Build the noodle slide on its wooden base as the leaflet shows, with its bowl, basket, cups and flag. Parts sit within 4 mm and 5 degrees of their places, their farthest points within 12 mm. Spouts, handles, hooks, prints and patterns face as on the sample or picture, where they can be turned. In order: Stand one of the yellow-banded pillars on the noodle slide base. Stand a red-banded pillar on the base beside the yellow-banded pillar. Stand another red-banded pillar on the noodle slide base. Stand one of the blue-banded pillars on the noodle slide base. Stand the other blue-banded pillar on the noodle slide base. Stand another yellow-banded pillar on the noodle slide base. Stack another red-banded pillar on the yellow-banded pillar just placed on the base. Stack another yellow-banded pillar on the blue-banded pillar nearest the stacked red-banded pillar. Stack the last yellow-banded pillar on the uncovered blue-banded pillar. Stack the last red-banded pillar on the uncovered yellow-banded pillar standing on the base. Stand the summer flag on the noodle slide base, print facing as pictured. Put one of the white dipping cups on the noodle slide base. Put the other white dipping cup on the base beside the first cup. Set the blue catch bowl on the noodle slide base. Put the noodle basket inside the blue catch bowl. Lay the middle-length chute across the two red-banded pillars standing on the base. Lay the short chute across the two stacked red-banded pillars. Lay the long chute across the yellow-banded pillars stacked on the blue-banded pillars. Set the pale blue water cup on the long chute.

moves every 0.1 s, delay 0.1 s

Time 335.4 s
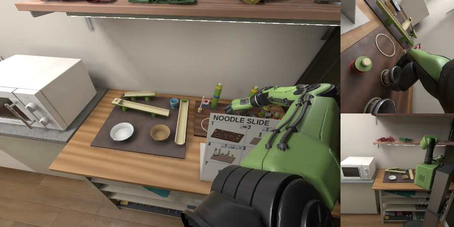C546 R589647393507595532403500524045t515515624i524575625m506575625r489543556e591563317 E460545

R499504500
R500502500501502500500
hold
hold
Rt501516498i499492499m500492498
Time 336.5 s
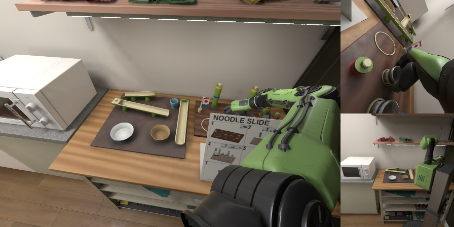C546 R589648393508594532403499526052t515512624i524578626m506578625r489543556e591563317 E460545

R499485499500490499500t500494500r501497506
R495484497500487500500r501498507
R489486494499485501500r500499506
R482489493499483501500r500500504
R477493492499482501500t500501500r500500503
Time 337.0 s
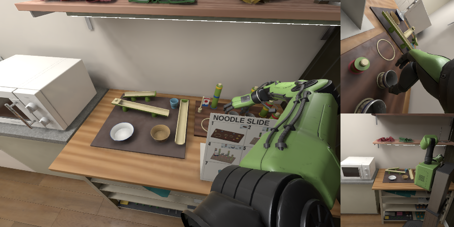C546 R585640392500595532400499503067t515505624i524587626m506587625r490540564e588559320 E460545

R472495491499482501500
R469496491499482502500
R466496490499482503500
R463496489499482503500
R458495488499482503500
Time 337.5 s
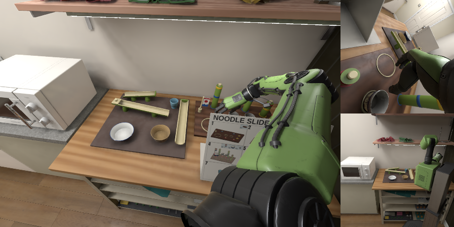C546 R568638387486595529405496469067t515506624i524587626m506587625r490540566e584555325 E460545

R455495487498483503500
R453494485498484503500
R452494483498484504500
R452493482498486503500
R452492482498487502500
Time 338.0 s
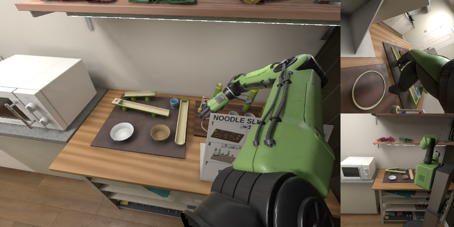C546 R543635378473594519420490441067t515506624i524587626m506587625r490540566e576547330 E460545

R451491481498489501500
R452490480498490499500
R453490479499492498500
R453489478500493496500
R452489477501495494500
